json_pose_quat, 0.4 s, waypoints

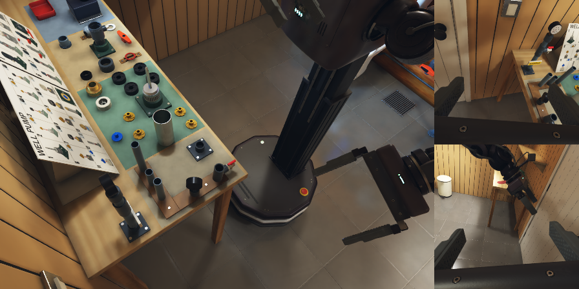R 310 103 575, 7 95 -31, 95 3 32, 110. L 446 400 451, 77 -30 -56, -26 -95 15, 110. Base. Camera 733 433 939, -32 -41 -85, -84 55 5
{"right": {"position": [0.310, 0.103, 0.575], "rotation": [0.321, -0.489, -0.643, -0.494], "gripper": 0.110}, "left": {"position": [0.446, 0.400, 0.451], "rotation": [0.126, 0.881, -0.082, 0.449], "gripper": 0.110}, "base": [0.000, 0.000, 0.000]}

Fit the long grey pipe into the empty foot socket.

{"right": {"position": [0.351, 0.081, 0.528], "rotation": [0.303, -0.545, -0.615, -0.484], "gripper": 0.070}, "left": {"position": [0.446, 0.399, 0.452], "rotation": [0.126, 0.881, -0.083, 0.449]}}
